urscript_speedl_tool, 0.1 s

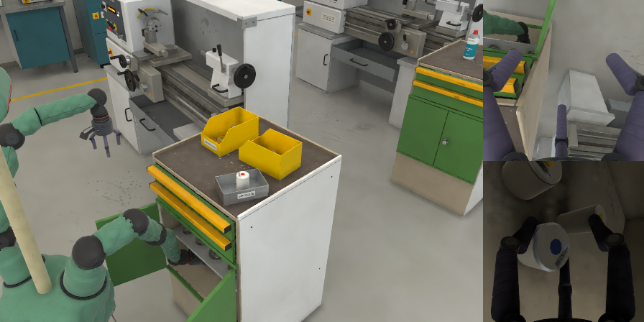R -166 1652 1589, 70 51 50, 41 -86 29, 69. L -582 967 1552, 0 100 0, -98 0 19, 102. Camera 1707, -1 55 83, 100 1 0

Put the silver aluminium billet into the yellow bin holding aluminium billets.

speedl(in_tool([0.000, -0.018, -0.069, 0.00, 0.00, 0.00]), a=5) # right
rq_move(181) # right
speedl(in_tool([0.000, 0.000, 0.000, 0.00, 0.00, 0.00]), a=5) # left
rq_move(0) # left
